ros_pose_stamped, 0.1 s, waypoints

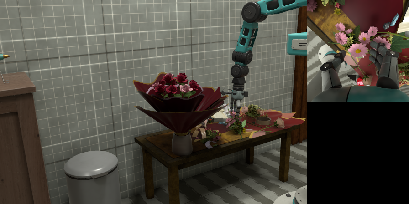R 467 138 114, 2 7 -100, 85 -53 -2, 54, tips 0 -35 122, 19 33 123, 0 34 123, -19 33 123. Camera -714 1235 604, 86 -43 -25, -46 -89 -6
pose: {position: {x: 0.4668, y: 0.1375, z: 0.1138}, orientation: {x: -0.875, y: -0.483, z: -0.025, w: 0.027}}
gripper: {position: 0.0541}
thumb: {thumb_x: 0.0000, thumb_y: -0.0350, thumb_z: 0.1221}
index: {index_x: 0.0193, index_y: 0.0333, index_z: 0.1230}
middle: {middle_x: 0.0000, middle_y: 0.0338, middle_z: 0.1228}
ring: {ring_x: -0.0193, ring_y: 0.0335, ring_z: 0.1229}

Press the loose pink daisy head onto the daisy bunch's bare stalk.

pose: {position: {x: 0.4670, y: 0.1381, z: 0.1286}, orientation: {x: -0.875, y: -0.483, z: -0.025, w: 0.028}}
gripper: {position: 0.0546}
thumb: {thumb_x: 0.0000, thumb_y: -0.0346, thumb_z: 0.1221}
index: {index_x: 0.0193, index_y: 0.0337, index_z: 0.1230}
middle: {middle_x: 0.0000, middle_y: 0.0348, middle_z: 0.1238}
ring: {ring_x: -0.0193, ring_y: 0.0338, ring_z: 0.1229}
